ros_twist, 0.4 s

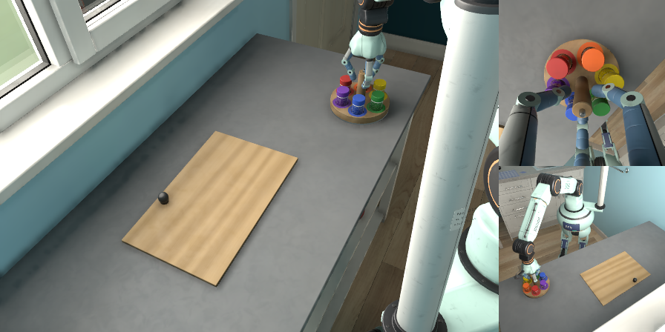R 615 -82 102, 1 -1 -100, -73 -68 0, 36, tips 0 -27 146, 24 12 146, -21 14 146. Base. Camera -308 482 854, 68 -16 -72, -29 -96 -6

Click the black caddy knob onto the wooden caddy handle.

twist: {linear: {x: 0.000, y: 0.002, z: 0.060}, angular: {x: 0.00, y: 0.00, z: 0.01}}
gripper: {position: 0.039}
thumb: {thumb_x: 0.000, thumb_y: 0.000, thumb_z: 0.000}
index: {index_x: 0.000, index_y: 0.000, index_z: 0.000}
middle: {middle_x: 0.000, middle_y: 0.000, middle_z: 0.000}
cmd_vel: {linear: {x: 0.000, y: 0.000}, angular: {z: 0.000}}
